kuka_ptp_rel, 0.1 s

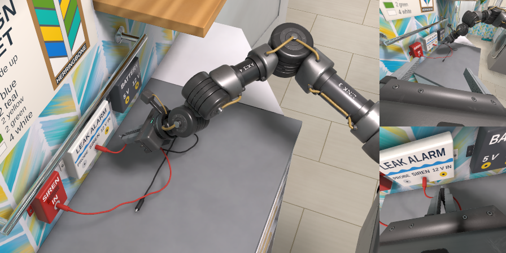R joints 108 27 -102 93 -60 -30 -31, 730 -184 988, 79 3 -62, 3 -100 0, 11. L joints 73 61 -26 115 -64 22 -97, 516 246 1155, 41 -86 -30, -91 -37 -20, 110. Torso joints 608. Camera 254 537 2020, 26 -60 -76, -93 -38 -2

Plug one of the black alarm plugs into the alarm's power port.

R: PTP_REL {A1 -0.40, A2 -0.25, A3 -0.11, A4 -1.67, A5 1.06, A6 0.41, A7 -1.53}
R: GRIP(0.0)
L: PTP_REL {A1 -0.05, A2 0.08, A3 0.06, A4 0.05, A5 0.04, A6 0.05, A7 0.02}
